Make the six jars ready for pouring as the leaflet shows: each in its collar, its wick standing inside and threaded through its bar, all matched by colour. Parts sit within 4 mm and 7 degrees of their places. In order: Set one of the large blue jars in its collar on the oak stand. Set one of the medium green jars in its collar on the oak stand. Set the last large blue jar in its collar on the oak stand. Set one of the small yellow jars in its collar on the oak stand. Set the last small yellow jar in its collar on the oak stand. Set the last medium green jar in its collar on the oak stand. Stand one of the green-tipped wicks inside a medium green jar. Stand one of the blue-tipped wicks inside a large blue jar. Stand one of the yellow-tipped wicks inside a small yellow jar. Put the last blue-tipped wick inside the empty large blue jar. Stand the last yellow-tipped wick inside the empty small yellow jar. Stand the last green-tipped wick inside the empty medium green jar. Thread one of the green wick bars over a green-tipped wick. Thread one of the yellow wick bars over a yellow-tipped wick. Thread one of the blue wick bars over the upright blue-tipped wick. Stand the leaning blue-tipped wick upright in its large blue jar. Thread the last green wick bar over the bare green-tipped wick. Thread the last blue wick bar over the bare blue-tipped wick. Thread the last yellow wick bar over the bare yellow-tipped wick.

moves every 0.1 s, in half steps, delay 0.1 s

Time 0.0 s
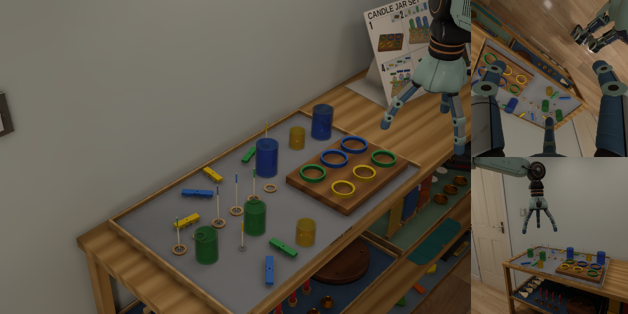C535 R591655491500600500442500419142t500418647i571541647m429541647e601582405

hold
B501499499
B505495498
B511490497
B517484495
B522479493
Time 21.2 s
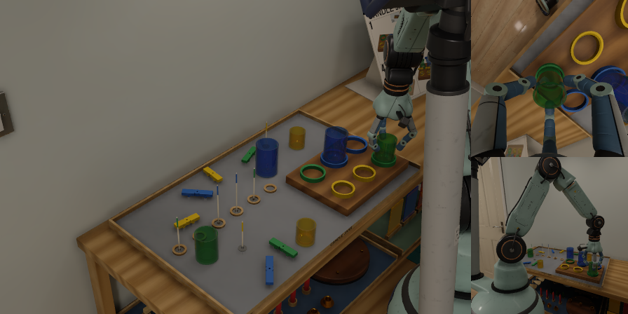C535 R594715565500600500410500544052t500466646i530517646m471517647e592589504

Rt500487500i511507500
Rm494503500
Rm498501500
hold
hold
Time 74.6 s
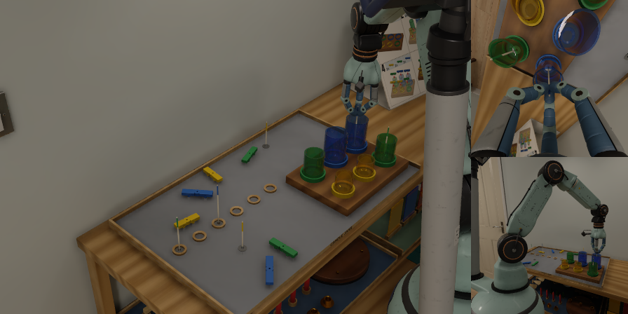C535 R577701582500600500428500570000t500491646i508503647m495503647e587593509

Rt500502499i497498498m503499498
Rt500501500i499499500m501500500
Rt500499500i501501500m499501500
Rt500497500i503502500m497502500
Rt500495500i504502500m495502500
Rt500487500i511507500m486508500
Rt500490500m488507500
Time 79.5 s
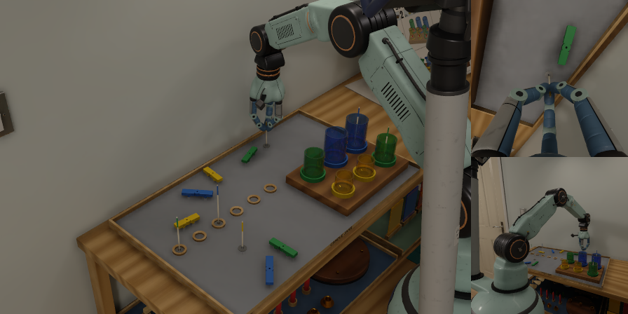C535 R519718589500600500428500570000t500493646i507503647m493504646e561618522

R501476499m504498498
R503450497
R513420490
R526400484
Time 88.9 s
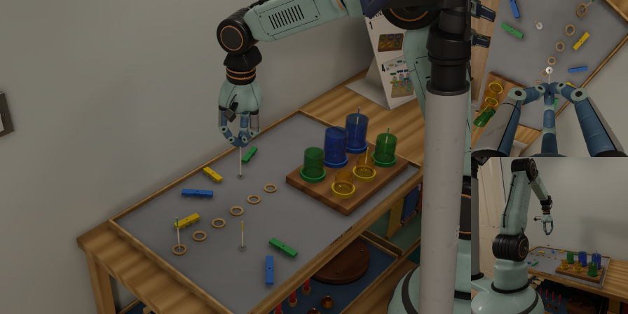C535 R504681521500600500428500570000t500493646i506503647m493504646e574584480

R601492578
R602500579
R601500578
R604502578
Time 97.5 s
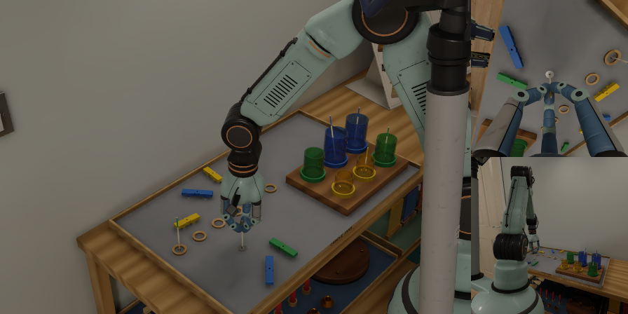C535 R503717490500600500428500570000t500495647i508504647m492504647e560590477

R508450506t500503499
R531428521
R553420538
R576434555
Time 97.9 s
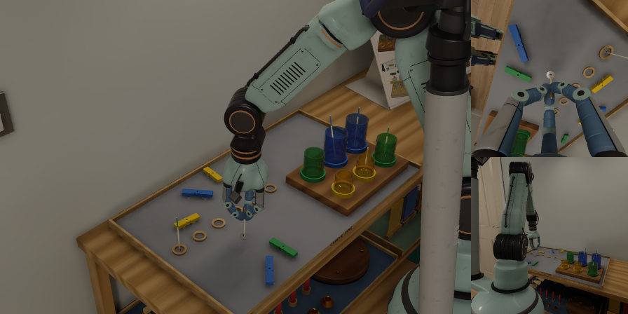C535 R506708492500600500428500570000t500496646i508504646m493504646e568585476

R593454566
R601472575
R607486578
R605496577
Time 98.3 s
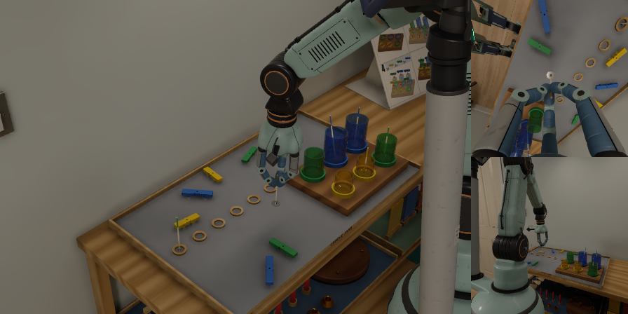C535 R525697505499600500428500570000t500496646i508504646m493504646e585579473

R605500577
R607500578
R604500575
R585502561
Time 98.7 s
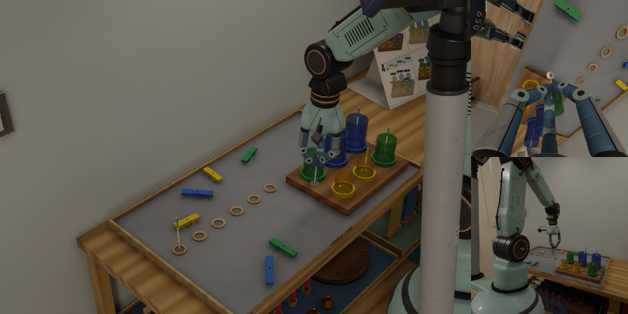C535 R548696522499600499428500570000t500496646i508504646m493504646e591578470

R565502546i495498498m505499498
R542500530
R522500518
R510502507
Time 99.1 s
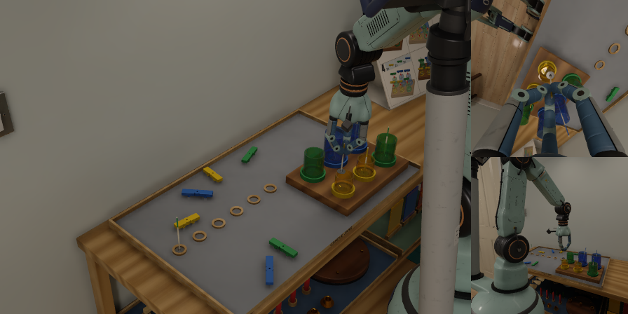C535 R562696532499600499428500570000t500496646i508504646m493505646e592578471

hold
hold
hold
hold
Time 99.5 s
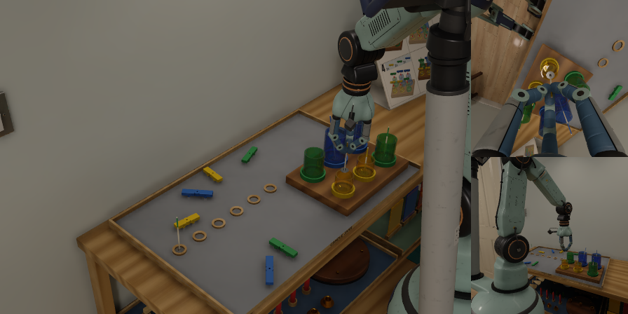C535 R563696533500600500428500570000t500496646i508505646m493505646e592578472

R503522500
R504542499
R503546500
R501542499
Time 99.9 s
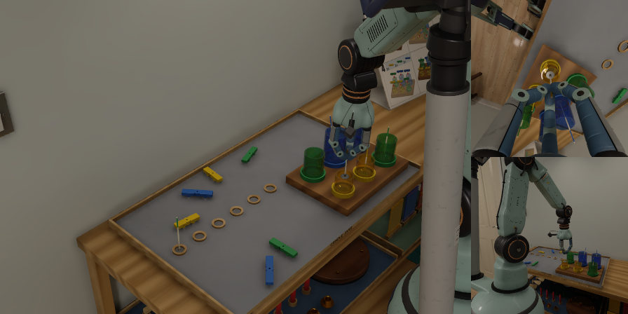C535 R564702533500600500428500570000t500496646i508505646m493505646e590579475

R500534497
R500526500
R499520501
R500516500
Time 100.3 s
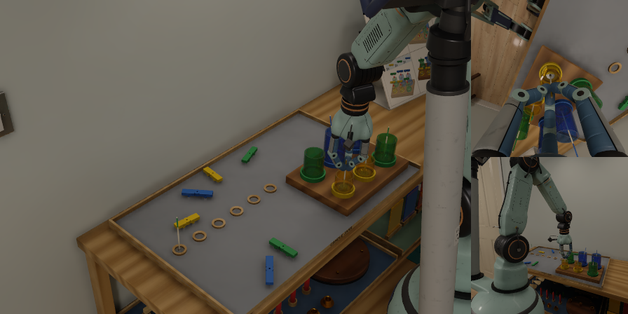C535 R564709533500600500428500570000t500496646i508505646m493505646e588580480

hold
hold
hold
Rt500501500i497499499m502499499
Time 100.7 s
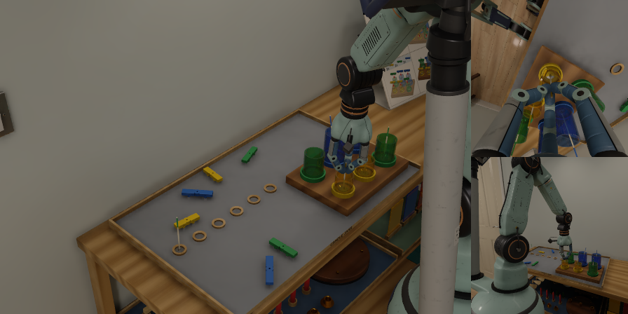C535 R564710533500600500428500570000t500496646i508505646m493505646e587581481

Rt500500499i499500500m501500500
Rt500498500i502501500m498501500
Rt500496500i504502500m496502500
Rt500487500i509505499m491505499
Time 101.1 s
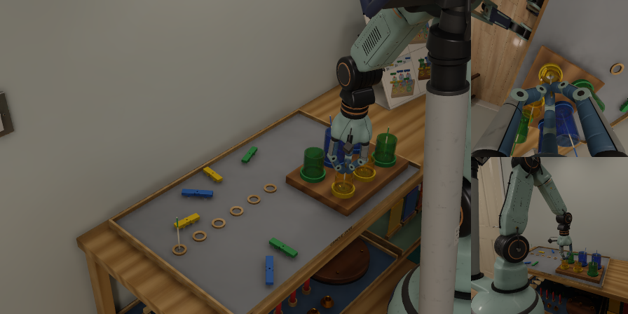C535 R564710533500600500428500570002t500494646i509505647m491506647e587581481

Rt500484500i511506500m489506500
Rt500488500i507504500m492504500
hold
hold
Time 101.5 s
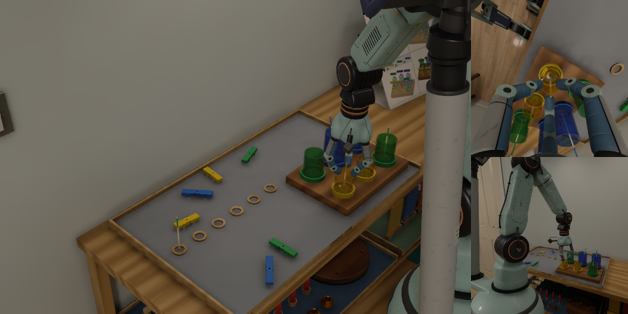C535 R564710533500600500428500570027t500479647i518511646m482511646e587581481

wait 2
R500498500
R500484500
R500462500
R485446492
R455438479
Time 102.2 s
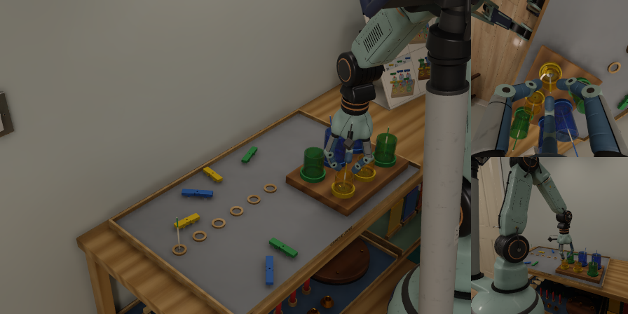C535 R564706533500600500428500570028t500478647i519511647m481511646e588580478

R425448467
R404472456
R393490450
R388500449
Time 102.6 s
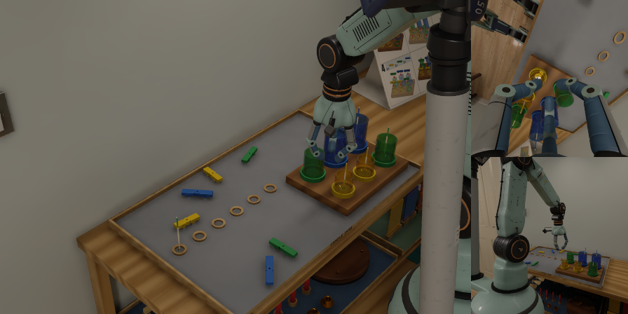C535 R550696526501600501428500570028t500478647i519511647m481511646e591578472

R388502449
R387502447
R387502447
R388502449
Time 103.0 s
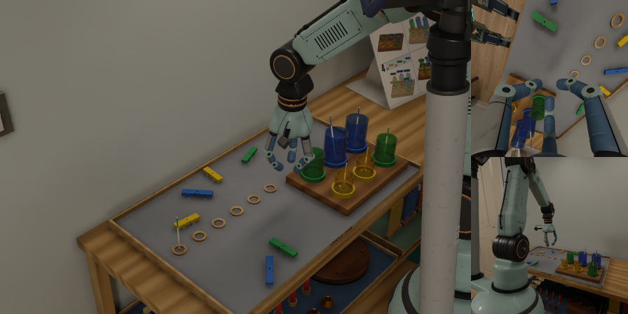C535 R526696515501600501428500570028t500478647i519511647m481511646e583580475

R387502447
R388502449
R388504449
R388506449
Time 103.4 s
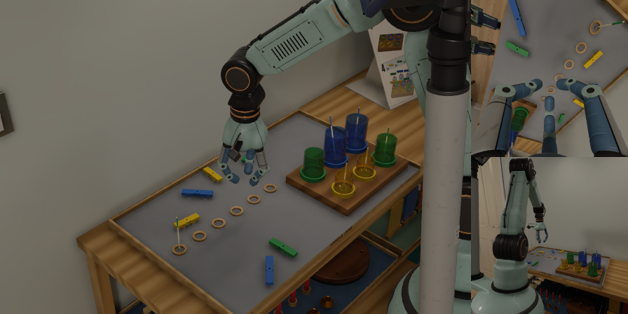C535 R502695504501600501428501570028t500478647i519511647m481511646e569585478

R390510447
R391518449
R411526458
R436532470
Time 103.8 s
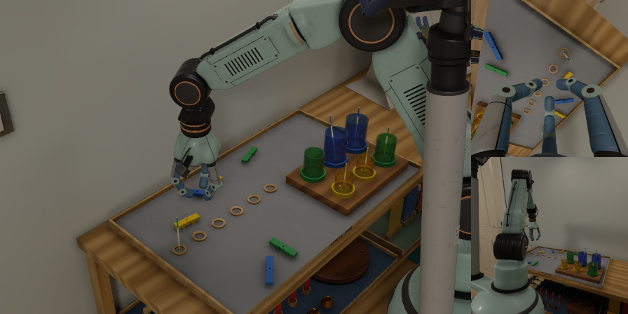C535 R478697493501600500428501570028t500478647i519511647m481511646e553594477

R461530482
R482524492
R494514497
R500506500
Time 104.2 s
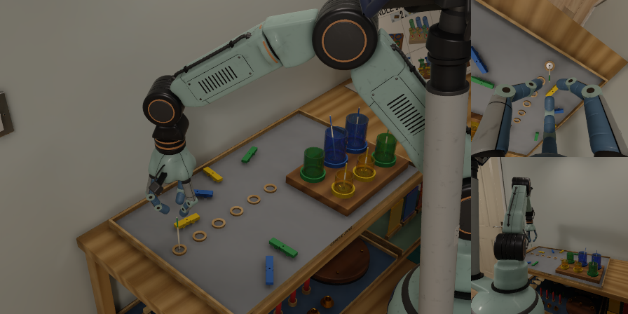C535 R468703488501600500428501570028t500478647i519511647m481511646e544600476

hold
hold
hold
hold
R500516500t500505500i496498500m504498500
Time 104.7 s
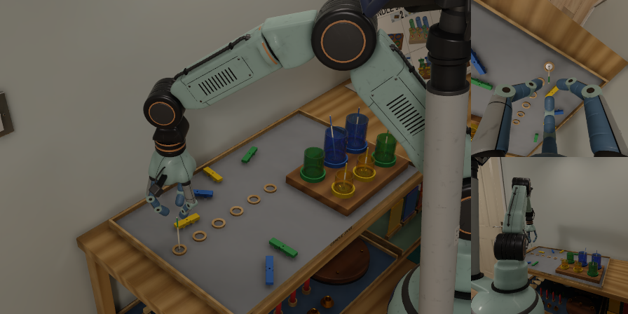C535 R468704488500600500428500570028t500478647i519511647m481511646e544600476

R501532499
R501536499t500505500i496497500m504498500
R500528500t500505500i496497500m504498500
R500522500t500505500i496497500m504498500
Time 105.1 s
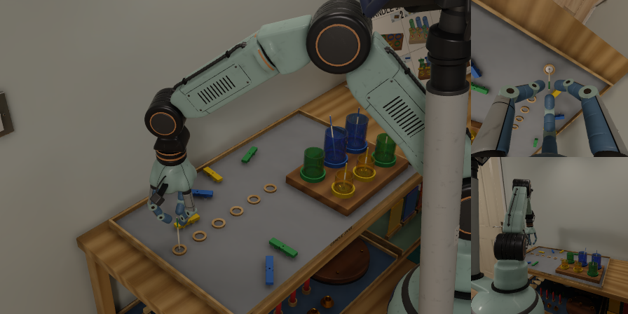C535 R469710488501600500428500570018t500483647i515508647m485509646e543602477

R500518500t500505500i495498500m504497500
R500510500t500505500i495498500m504497500
Rt500505500i495498500m504497500
Rt500505500i495497500m504498500
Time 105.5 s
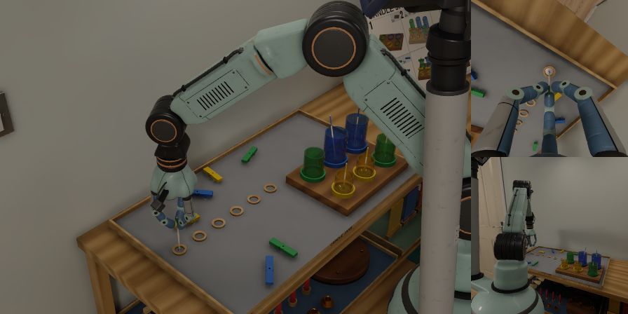C535 R469713488500600500428500570007t500490647i510506647m489506647e541604477

Rt500505500i495497500m505498500
Rm505497500
Rt500502499i497498498m503498498
Rt500503497i495497496m505497496
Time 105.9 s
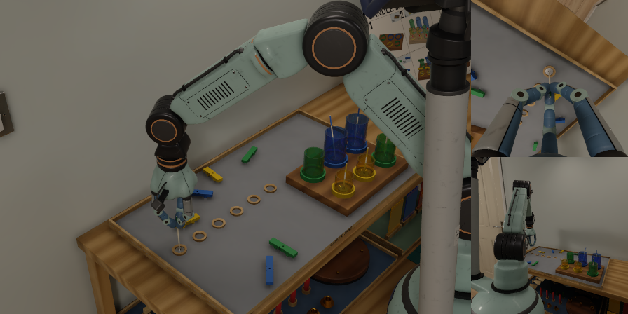C535 R469713488500600500428500570000t500494648i507504648m492505648e541603477

hold
R500496500m504498497
R501476501t500503499m504498498
R507450504
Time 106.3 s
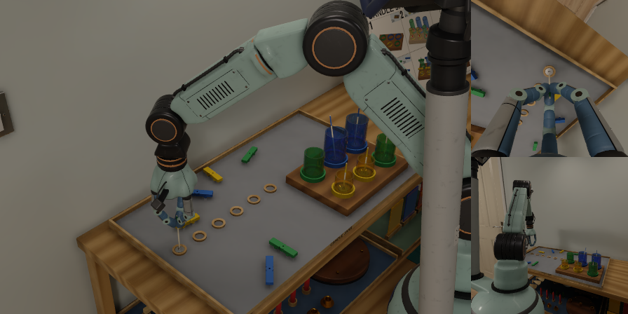C535 R469712488501600500428500570000t500494646i506503646m492504646e541603477

R522422518
R540408531
R564418550
R583436565
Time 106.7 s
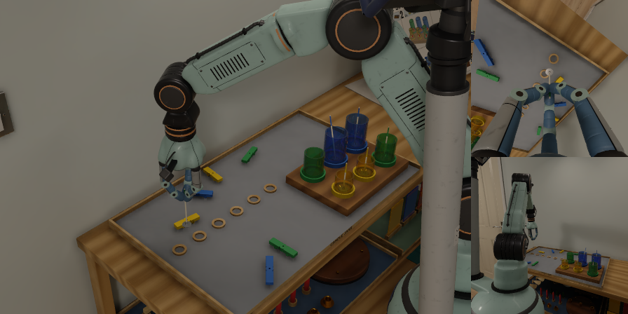C535 R475695493500600500428500570000t500494647i506503646m492504647e550596477

R594458574
R600476577
R602490579
R605498582
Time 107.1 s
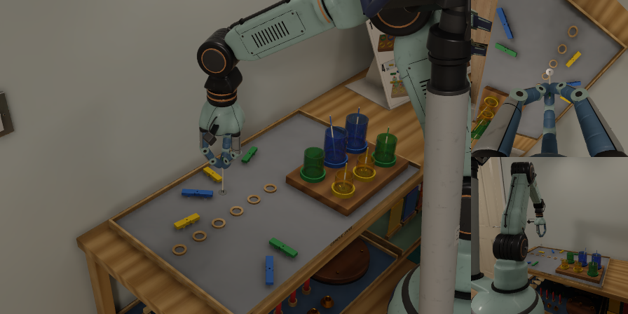C535 R495687509499600500428500570000t500494647i506503646m492504647e566587479

R602502582
R602502582i496499498
R605500582
R604500581
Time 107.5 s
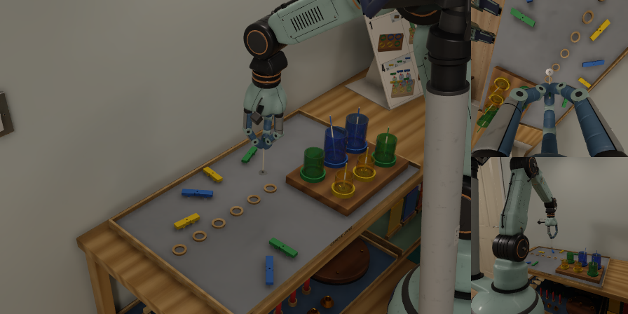C535 R518687526499600499428500570000t500494647i506504646m492505647e578583480

R604502581
R600502579
R582500566
R561502550
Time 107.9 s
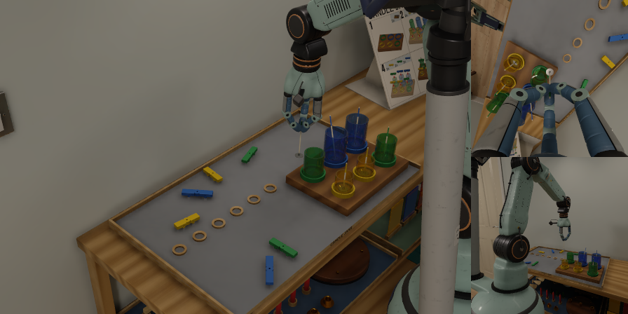C535 R539687543499600499428500570000t500494647i506504647m492505647e584582481

R537502531
R522500518
R510500507
hold
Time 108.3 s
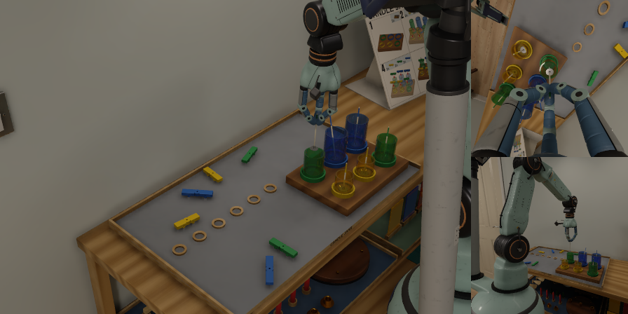C535 R547687549500600500428500570000t500494647i506504647m492505647e585582483

hold
hold
hold
R500524500
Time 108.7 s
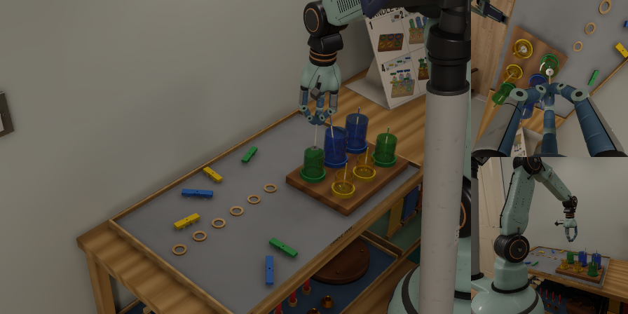C535 R547687549500600500428500570000t500494647i506504647m492505647e585582483

R501546499
R501552499
R501546499
R500540500
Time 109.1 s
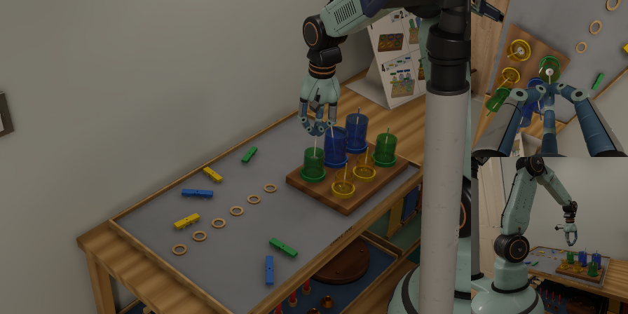C535 R547696549500600500428500570000t500494647i506504647m492505647e583583486

R500536500
R500530500
R499526499m505497497
R499520499
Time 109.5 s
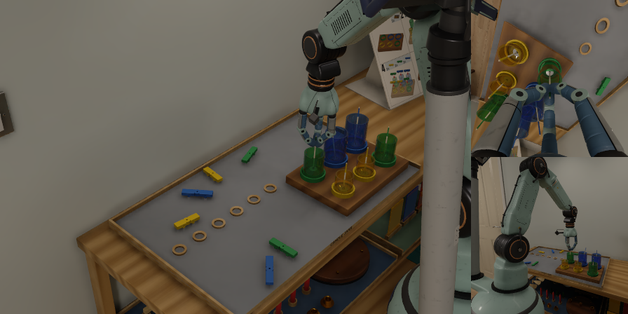C535 R547703549500600500428500570000t500494647i506504647m492505647e581585490

R500514500
R500508500
hold
hold
